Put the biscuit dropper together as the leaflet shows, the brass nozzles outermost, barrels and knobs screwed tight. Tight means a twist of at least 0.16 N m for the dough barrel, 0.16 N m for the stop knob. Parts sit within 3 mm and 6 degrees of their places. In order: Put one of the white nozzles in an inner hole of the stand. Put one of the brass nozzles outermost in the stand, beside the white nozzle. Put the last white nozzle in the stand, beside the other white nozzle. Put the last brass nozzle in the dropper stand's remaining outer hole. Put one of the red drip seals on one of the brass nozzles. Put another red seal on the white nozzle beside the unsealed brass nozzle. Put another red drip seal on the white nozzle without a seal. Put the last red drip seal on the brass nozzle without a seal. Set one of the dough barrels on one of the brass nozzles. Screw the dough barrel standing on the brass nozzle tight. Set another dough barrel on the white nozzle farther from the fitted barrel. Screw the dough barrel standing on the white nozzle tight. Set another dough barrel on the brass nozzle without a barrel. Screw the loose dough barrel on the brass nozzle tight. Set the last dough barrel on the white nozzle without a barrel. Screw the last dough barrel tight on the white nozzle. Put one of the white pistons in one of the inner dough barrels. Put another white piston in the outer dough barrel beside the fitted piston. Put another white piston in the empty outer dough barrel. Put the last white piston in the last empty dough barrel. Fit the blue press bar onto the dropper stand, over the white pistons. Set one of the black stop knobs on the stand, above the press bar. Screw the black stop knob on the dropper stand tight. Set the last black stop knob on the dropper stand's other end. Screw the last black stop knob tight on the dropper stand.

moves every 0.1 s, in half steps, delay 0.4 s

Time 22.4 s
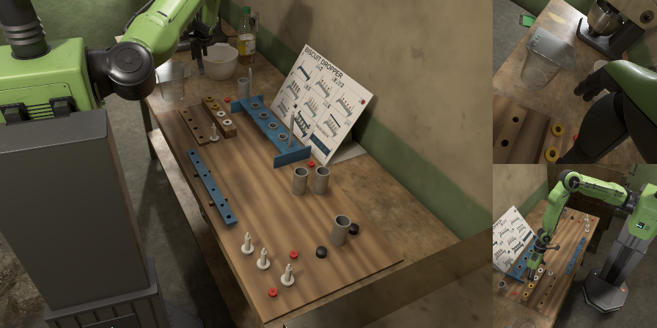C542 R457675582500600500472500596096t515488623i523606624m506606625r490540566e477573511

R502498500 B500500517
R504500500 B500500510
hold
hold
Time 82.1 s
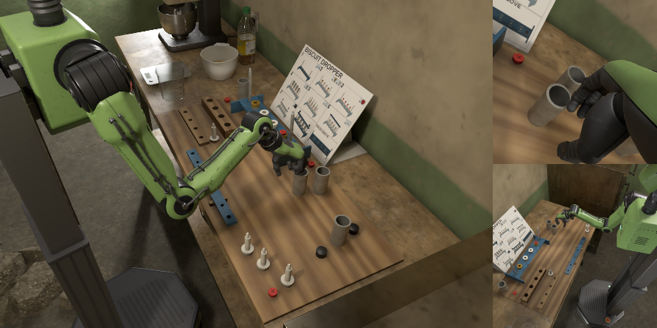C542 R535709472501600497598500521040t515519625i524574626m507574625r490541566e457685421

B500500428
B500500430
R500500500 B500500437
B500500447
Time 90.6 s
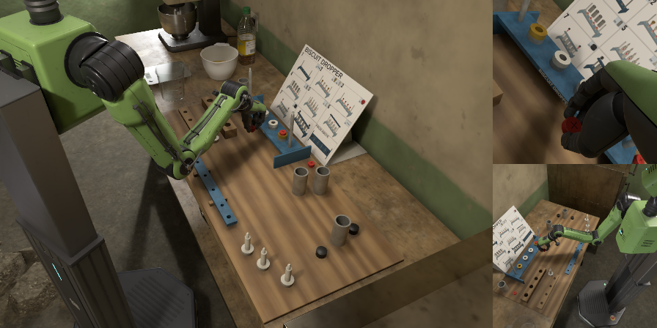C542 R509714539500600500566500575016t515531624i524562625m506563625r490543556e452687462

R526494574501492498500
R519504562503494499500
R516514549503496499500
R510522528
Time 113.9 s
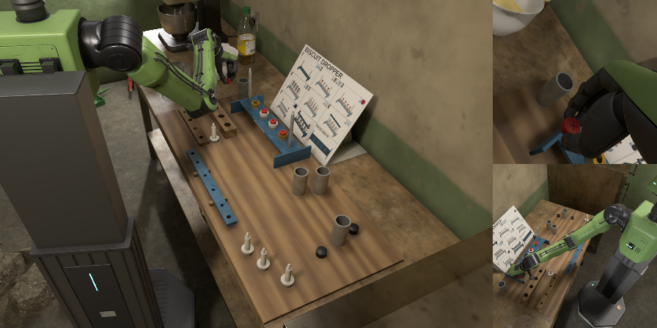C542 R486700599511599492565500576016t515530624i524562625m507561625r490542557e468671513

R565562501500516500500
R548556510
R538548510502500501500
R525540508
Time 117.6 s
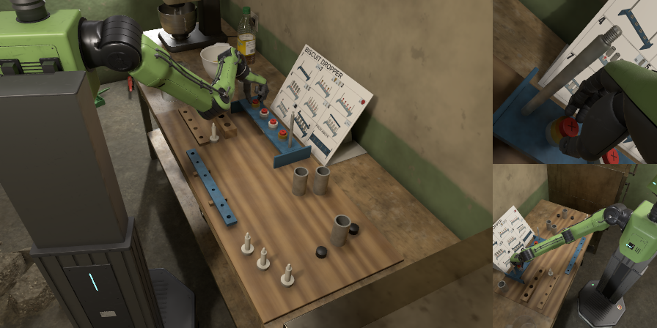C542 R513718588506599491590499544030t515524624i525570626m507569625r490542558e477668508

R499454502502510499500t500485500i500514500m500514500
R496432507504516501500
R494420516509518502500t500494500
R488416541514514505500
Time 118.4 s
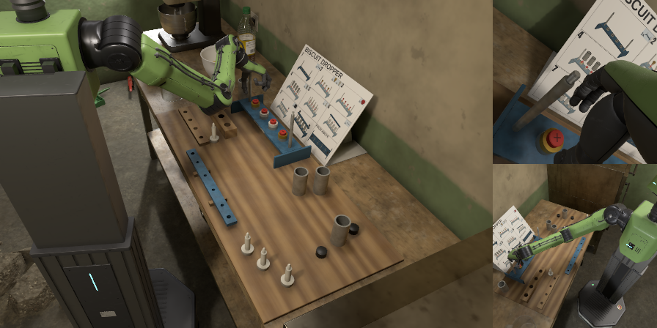C542 R512702591504600495595498533063t515508624i524585626m507585625r490540566e478664513

R472526586521486509500
R478544570517488508500
R484550554514490506500
R489554534512494505500
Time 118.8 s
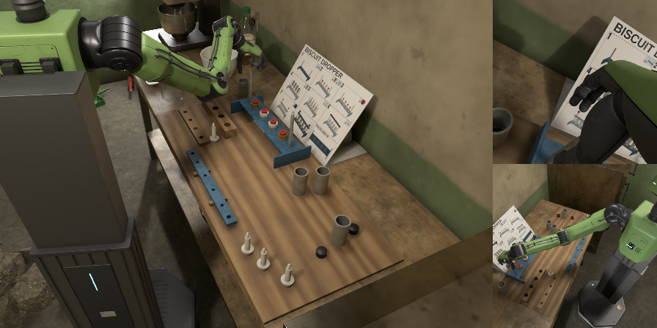C542 R506693608498600509594499535063t515507625i524585626m507586625r490540566e474661522

R494550516509496504500
R499534504
hold
hold
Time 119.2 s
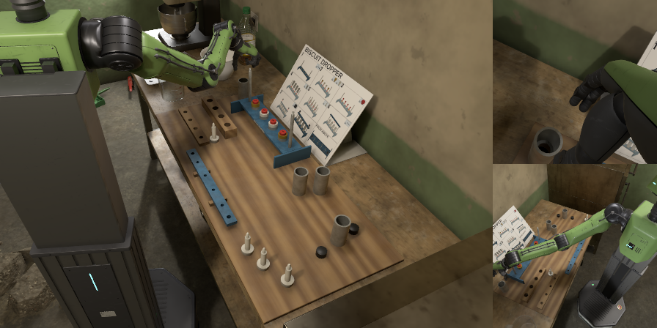C542 R501702625489597522590500543063t515507625i524585626m507586625r490540566e466658531

hold
R499518498500498500500
R499538498500496500500
R500548500500494500500
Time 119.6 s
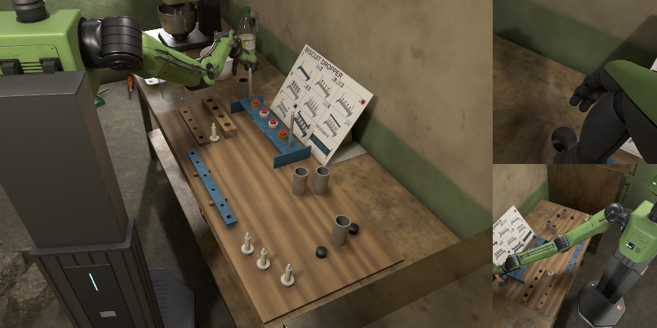C542 R501707627488596525590500544063t515507625i524585626m507586625r490540566e465658532

R501546502500494500500
R500540500500494500500
R500530500
R499518498
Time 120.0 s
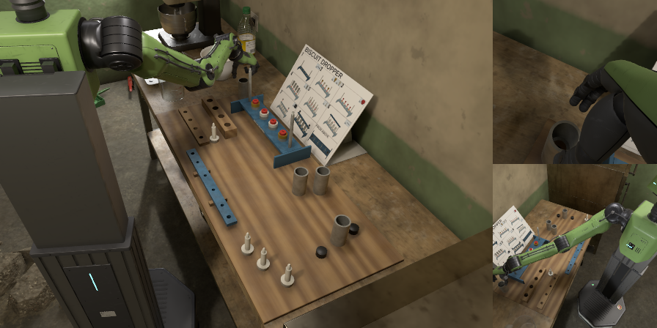C542 R501712626488596524589500546063t515507625i524585626m507586625r490540566e464658532

hold
hold
hold
hold
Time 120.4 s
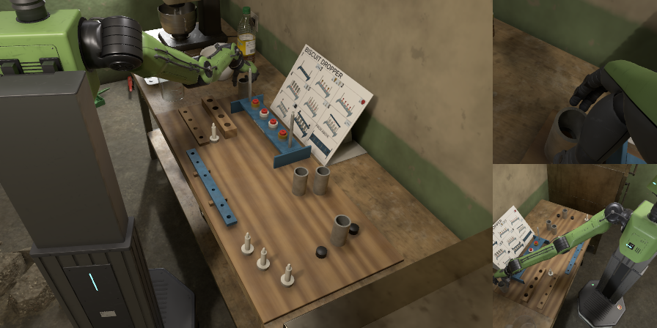C542 R501720627487596524587500549063t515507625i524585626m507586625r490540566e463657534

Rt500505500i500497500m500496500
Rt500512500i500489500m500488500
Rt500512500i500489500m500488500
Rt500501500i500500499m500499500
Rt501504499i500499499m499499499r500500499
Rt501512498i500496499m499495498r500500497
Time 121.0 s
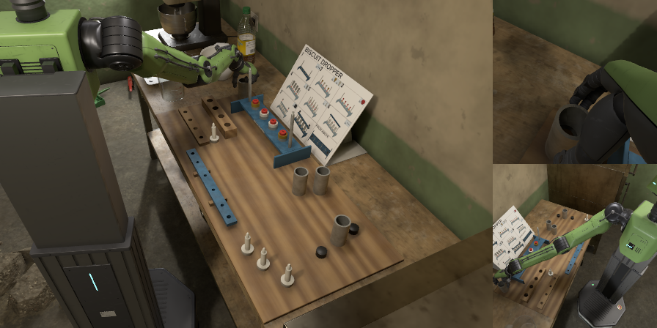C542 R501721626486596524587500549061t515509625i524585626m507585625r490540566e462657534

Rt502521496i499489499m499489497
Rt501518496m500490498r500500497
R498496501t501518496i499490499m500489498r500500497
R493480498500502500500r500500497
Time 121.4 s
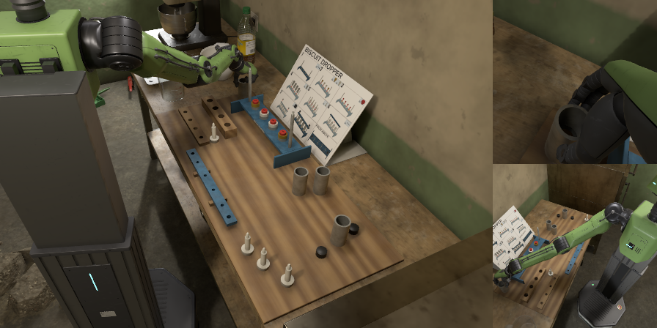C542 R501721626486596524587500549043t515518624i524577625m506576625r490540565e462657534

R485462492500504500500r500500497
R469448479500506500500r500501497
R454440467500506500500t501517496i499492498m500491497
R448432454501508502500t500516497i499492499r500501498
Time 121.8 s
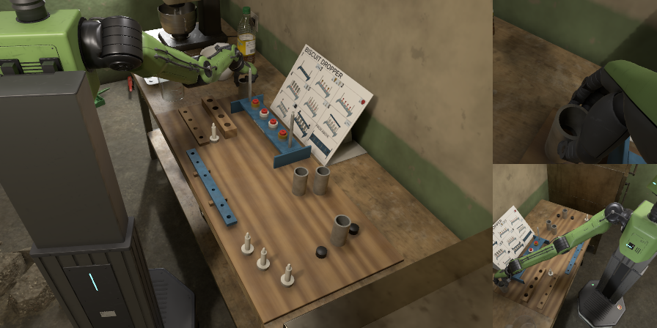C542 R500721626486596524587500549039t515521624i524575625m506575625r490540562e463657534

R449424441501514502500t500515497i499493499m500491498r500501498
R464420429499520502500m500492498
R484422417499528502500t501515497r500501499
R509434412499538502500t501514497
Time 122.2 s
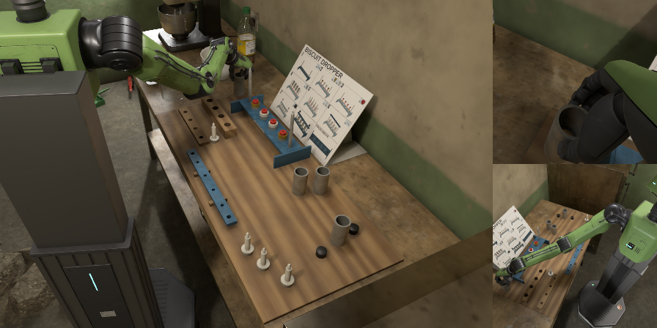C542 R495710622488596525589500545039t515520624i524574625m506574625r490541558e464665525

R534450412498546501500i500494499
R556470423498550499500
R568490438498550499500
R569510456498544499500
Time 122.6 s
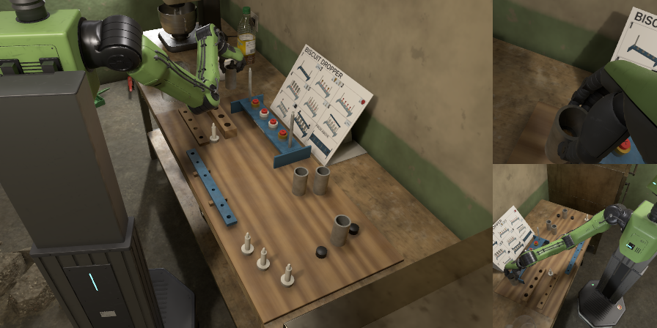C542 R488692605491596527596501528039t515520624i523574625m506574625r490542556e472669512

R565522474499534498500
R555530489499522498500t501513498i499494499m500493498
R545532496499512498500
R527530501500504500500
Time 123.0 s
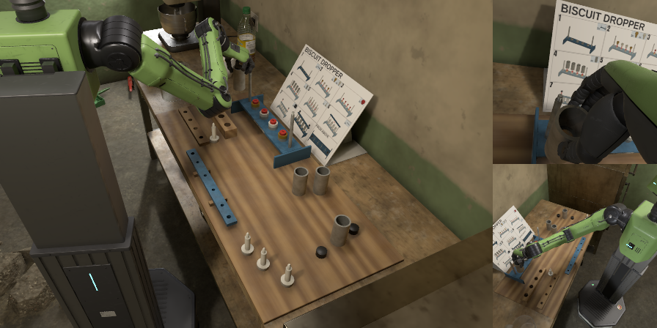C542 R498687591501596528600500497039t515520624i524574625m506574625r490543556e478666508

R515526502500500500500
R504514501500498500500
hold
R499498498
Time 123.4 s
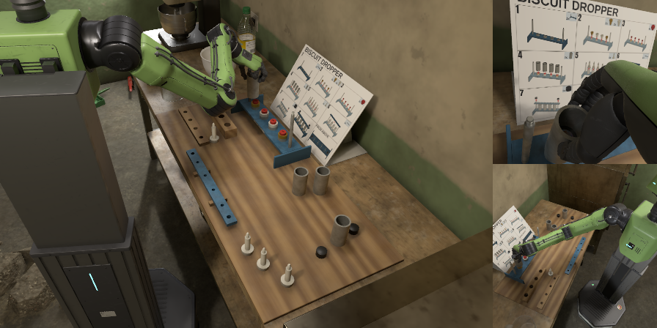C542 R510693588506596527598500479039t515520624i524574625m506574625r490543556e481665507

hold
hold
hold
R498506501
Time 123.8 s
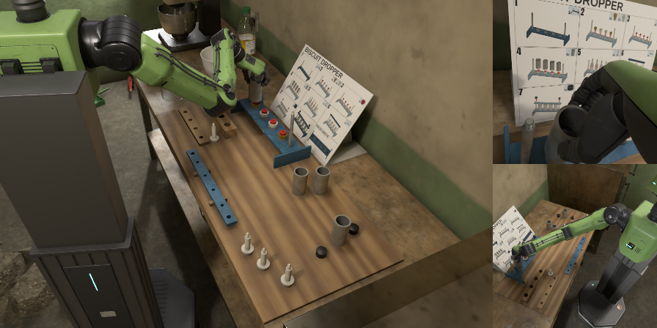C542 R512697588506596527598500480039t515520624i524574625m506574625r490543556e481665507

R498512499501502502500
R498514499501500502500
R500514500500498500500
R500512500
R500512500500498500500
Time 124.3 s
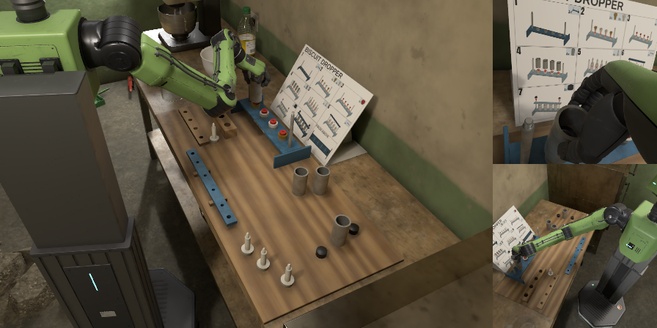C542 R512698588506596527598500479039t515520624i524574625m506574625r490543556e481665506

R500512500500496500500
R500512500
R499512498500498500500
R498512499500498500500
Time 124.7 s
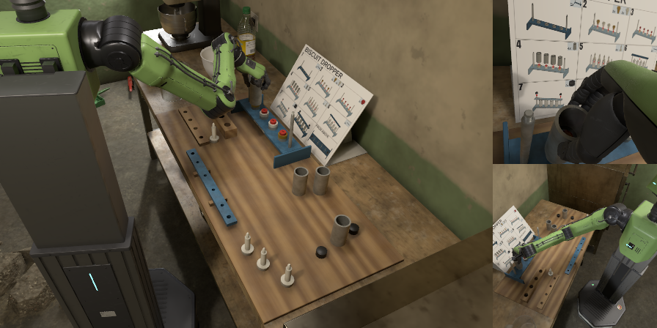C542 R513701588505596527598501481039t515520624i524574625m506574625r490543556e480666506

R498508501500498500500
R500504500500498500500
hold
hold
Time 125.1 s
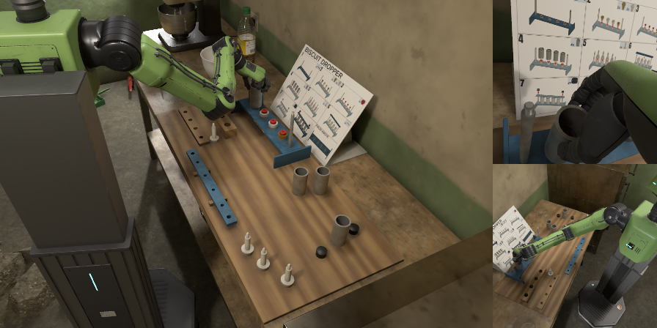C542 R513704588504596527598501483039t515520624i524574625m506574625r490543556e480667505

R500504500t501507499i499497499m500497499
Rt499500500i500500501m500500501
Rt500499500i500502500m500502500
Rt500497500i500503500m500503500
Rt500497500i500504500m500504500
Rt500493500i500506500m500506500r500499502
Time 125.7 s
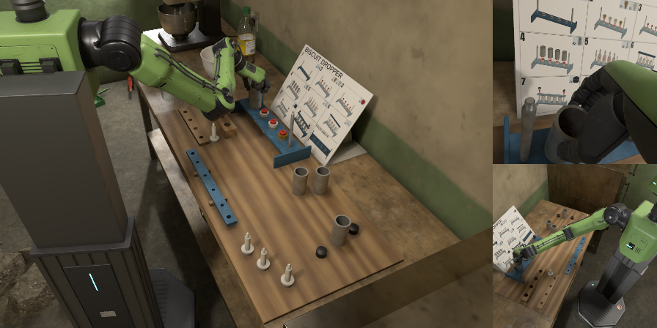C542 R512705588504596527599500484040t515519624i524574625m506574625r490543556e480667505

Rr500499505
Rt500497500r500498506
Rr500498506
Rr500499505
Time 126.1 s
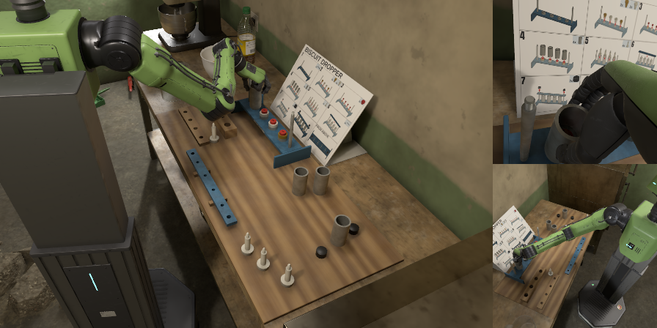C542 R513705588504596527599501483048t515516625i524578626m506578625r490543556e480667505

R501498502489486499500
R500496506470462496500
R498496509457444493500r500500501
R498496509454438492500
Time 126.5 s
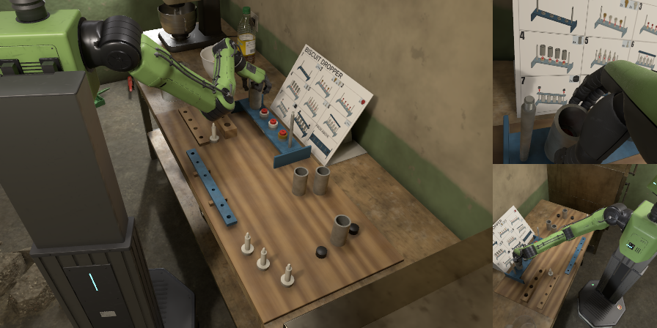C542 R513705588504596527599501483056t515511625i524582625m506582625r490540563e480667505

R498496507455438494500
R498496507453438494500
R496498507455436494500t500505500i500495500m500495500
R496500507457436493500
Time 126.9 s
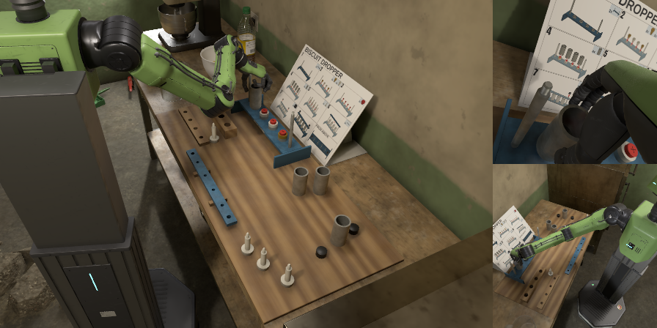C542 R512705588503600501598497520056t515511625i524582625m506582625r490540566e479666508

R495500505465450495500t500505500i500495500m500495500
R497498503483476498500t500504500i500495500m500495500
R498500501496494499500t500504500i500495500m500495500
Rt500504500i500500499m500499500
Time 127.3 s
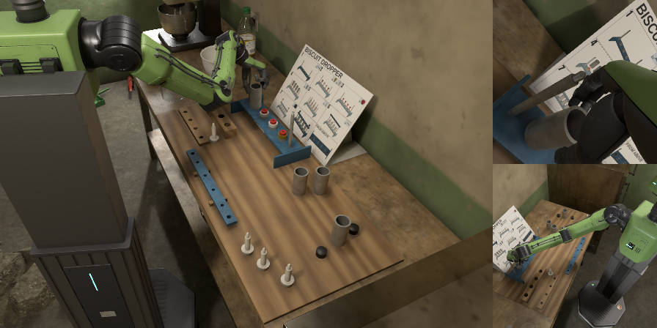C542 R512704589514595471578507562049t515515625i524578625m506578625r490540566e477664514

R499500498500500500500t500506499i499497499m500497499r500500499
Rt501513497i499493499m500494498r500500497
R501500498507524504500t501519496i499489499m500490497
R505498496520566513500r500500497
R507498496529596517500t501518496i499488498m500489497r500500497
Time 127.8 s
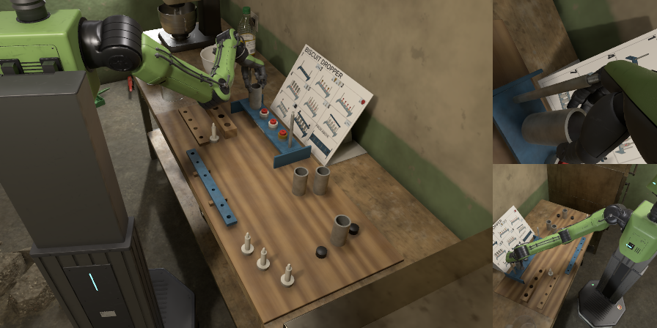C542 R512704589519592466571511569042t515518625i524576625m506575626r490540566e476664515

R507498494532606512500t501517496r500500497
R504498491533608508500t502516497i499490498m500491498r500500497
R502500491530608502500t502515497i499491498r500501497
R500500492525608501500t501508499i499496500m500496500r500500499
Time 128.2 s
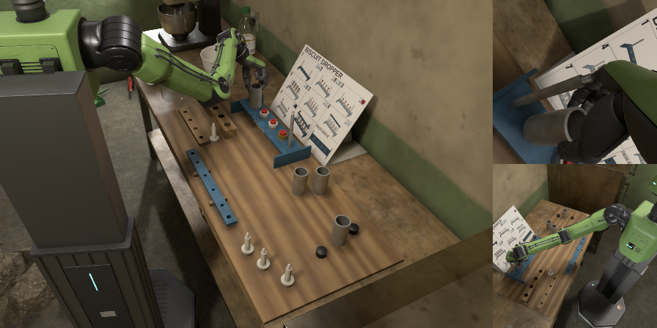C542 R512704589503596472589511545039t515520624i524575625m506575625r490540562e476662519

R498500494519610501500t499500500i499500500m500501500r500500502
R497500497510588499500t499499500i500502500m500502500
R498498499504544499500t500498500i500503500m500503500
R500498500498486501500t501497500i500503500m500504500
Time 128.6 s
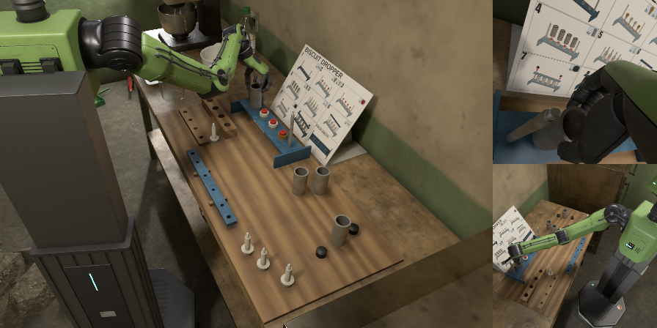C542 R513704588486599501595513470039t515520624i525574625m506574624r490541558e474658525

R502498501494430500500t501495500i500505500m500505500r500500501
R501500504485400500500r500500503
R500500506479392499500t500497500i499502500r500500504
R498500509472392497500
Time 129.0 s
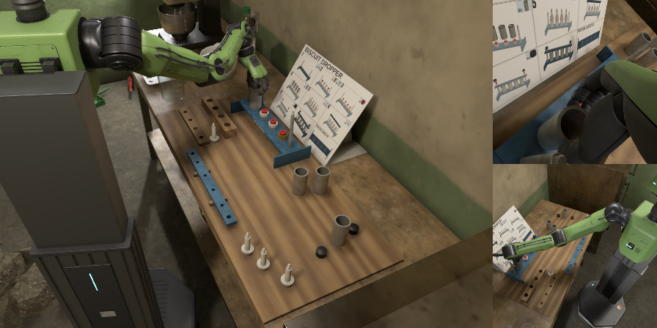C542 R512704588490599513570516431045t514517624i525577626m506577625r490540561e473654529

R496500509467392494500m500500501r500500502
R492502508466392491500t500506500i500495500m500496501r500500502
R489502505467394484500t500505500r500500501
R491502505475418484500t500505500i500495500m500495500
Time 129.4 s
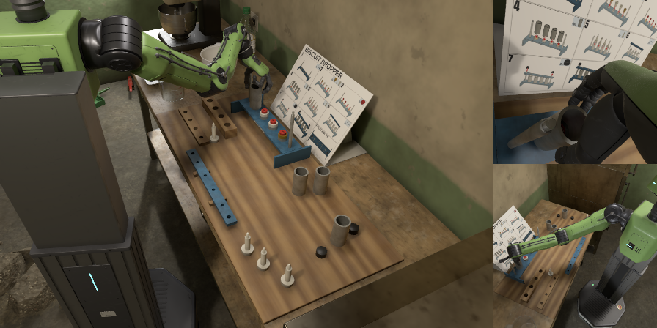C542 R513704588488599492599512493053t515513625i524581626m506581625r490540564e476660521

R497500503487460491500t500504500i500495500m500494500
R500500500505514503500t500500499i500499500m500499500
R504500499520566513500t500505499i500497499m500498499r500500499
R505500496529596517500t501513498i499493499m500495498r500500497
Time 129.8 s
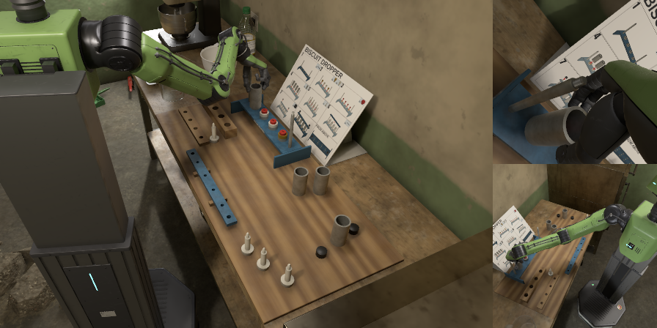C542 R512704588513593467577511563046t515517625i524578626m506578626r490540566e476664515

R505498495533606514500t502520496i499490498m500491497
R504498493533608508500r500500497
R502498491530608502500t504520496i499489498m500490498r500500497
R500498492525608499500t502510498i499495499m500495499r500500499
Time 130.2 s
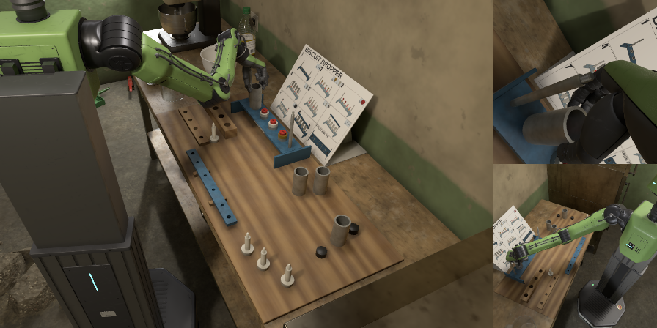C542 R512704588507595470584510553043t514518624i524576626m506575626r490540566e476663517

R498500494518612499500t499500500i500501500m500500501r500500502
R499500496511588501500t499499500i500502500m500502500
R498498499504542501500t499498500i500503500m500503500
R500500500498486501500t500497500i500504500m500504500
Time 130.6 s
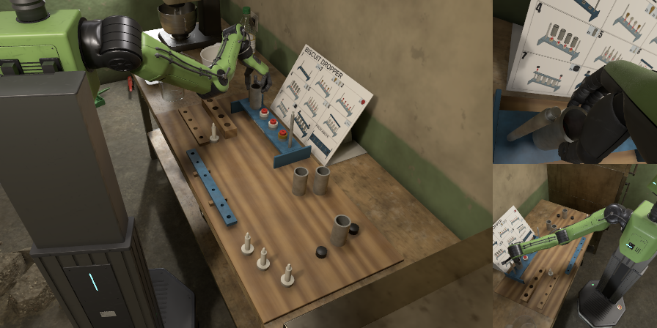C542 R513704588486599501595513471040t515520624i524575625m507574624r490540561e474658524

R501500502494432500500t500495500i500505500m500504500
R501498502487400499500t501496500r500500501
R499500504479390499500r500500502
R498500509472392497500
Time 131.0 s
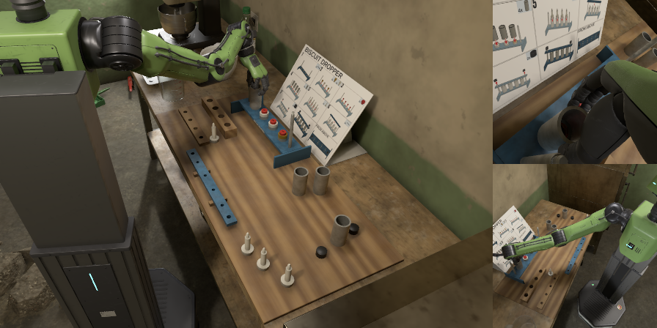C542 R512704588490599513570517431045t514517624i524577625m507578625r490540564e473654529

R496500509467392494500
R494502508466392491500t501506500i500495500m500495500r500500501
R491502506467394484500
R491502505475418484500i499495500m500495500
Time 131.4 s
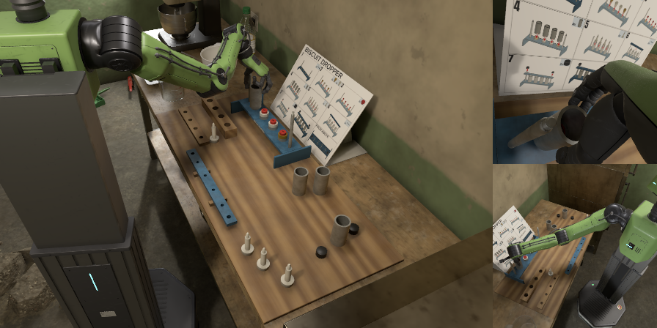C542 R512704588487599496598512483053t514513624i524582625m507581625r490540565e475659522

R495502504487460491500t500504500i499495500m500496500
R500500500505514503500t500502500i500498500m500499500
R504500499520566513500t500509498i500495499m500496499r500500498
R505500496529596517500t502517497i499492499m499493498r500500497
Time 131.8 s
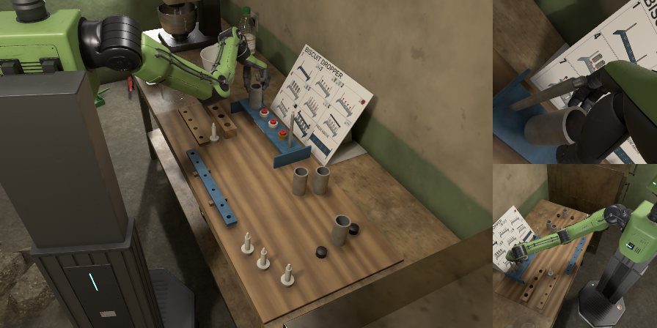C542 R512704588514594467577511563044t515518624i524578625m507577625r490540566e476664515

R505498495533606514500t503519496i499491499m499492498r500500497
R504498493533608508500t504520496i499489499m500491498r500500497
R502498493530608502500i499489498m500491498r500500497
R500498494525610501500t502510498i499495499m500496499r500500499
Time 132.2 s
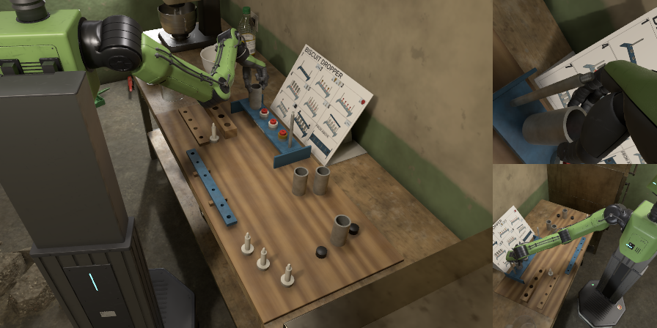C542 R513704588507595470584510553041t514519624i524576625m507575625r490540566e476663517

R499500496519612501500t499500500i500501500m500501500r500500502
R499498498511588501500t500499500i500502500m500502501
R498498501504544499500t500498500i500504500m500503501
R500500500500488500500t501497500i500504500m500504500
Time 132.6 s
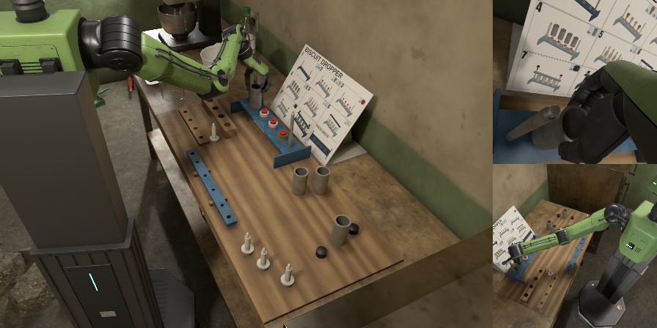C542 R512704588487599501595513471039t514520624i524575626m506573624r490540561e474658524

R502500499494432500500t501494500i500505500m500505500r500500501
R502498501485400500500t501495500i500502500r500500502
R499500504477392500500
R496500509473392499500t501499500
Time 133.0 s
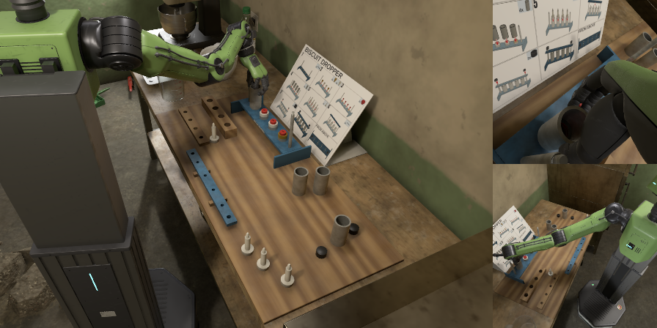C542 R512704589490599514570517431045t513518624i524578625m506577625r490540563e473655529

R494500510469392494500r500500501
R494502508468392490500t501506500i500495500m500495500
R491502505467394484500t500505500
R493502504475418484500t500505500i500495500m500495500
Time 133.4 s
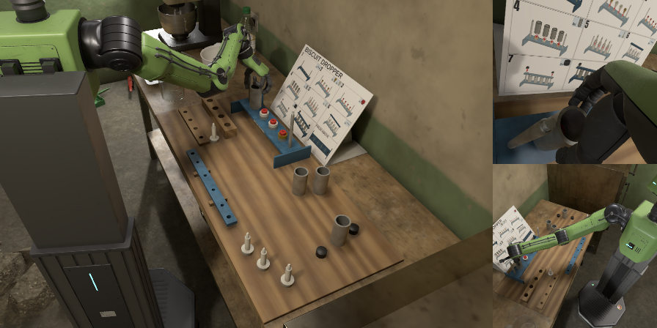C542 R513704588488599492599512493053t514513624i524581625m506581625r490540565e475660521

R495502504487460491500t500504500i500499500m500496500
Rt500504500m500496500
Rt500505499i500496499m500498499r500500499
R498500501500500500500t501513498i499492499m500495499r500500497
